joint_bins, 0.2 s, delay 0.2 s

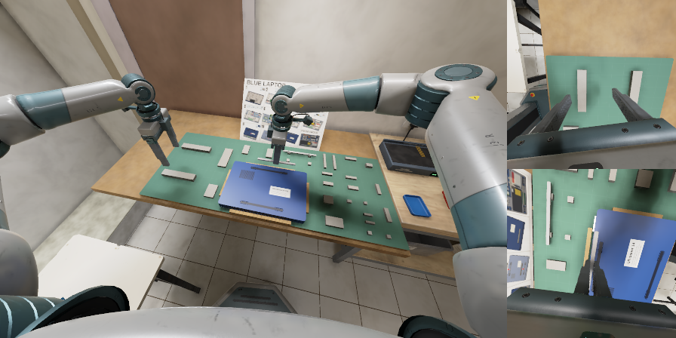R joints 98 19 -108 91 -83 74 -11, 629 -52 90, 1 0 -100, -99 14 -1, 8. L joints 92 57 -95 100 -90 87 -46, 605 381 119, 0 0 -100, 100 3 0, 100. Torso joints 729. Base. Camera 134 8 601, 65 5 -76, 8 -100 0

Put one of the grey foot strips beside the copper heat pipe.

125 127 127 127 125 126 129 15 128 128 128 128 128 128 128 199 128 128 128 128
